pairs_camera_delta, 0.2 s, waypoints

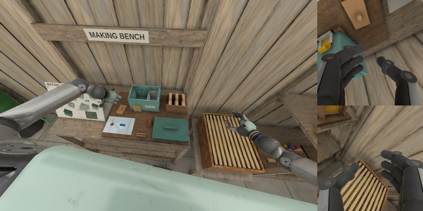R 482 86 697, -13 -44 89, 67 -70 -25, 43, tips 0 -31 145, 23 30 146, 0 30 146, -23 30 146. L -321 -65 794, 3 3 100, -79 -61 4, 26, tips 0 22 145, 23 -21 146, 0 -21 146, -23 -21 146. Base. Head 12 54. Camera 804, 0 -58 -81

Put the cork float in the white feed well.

R: position x=+0 y=+0 z=+0 grip=+1 thumb thumb_x=+0 thumb_y=-1 thumb_z=+0 index index_x=+0 index_y=+0 index_z=+0 middle middle_x=+0 middle_y=+0 middle_z=+0 ring ring_x=+0 ring_y=+0 ring_z=+0 | L: position x=-5 y=+8 z=+10 rotation rx=-5.6 ry=+0.7 rz=+15.5 grip=+1 thumb thumb_x=+0 thumb_y=+0 thumb_z=+0 index index_x=+0 index_y=+0 index_z=+0 middle middle_x=+0 middle_y=+0 middle_z=+0 ring ring_x=+0 ring_y=+0 ring_z=+0 | base forward=+0 left=+0 turn_left=+0.0
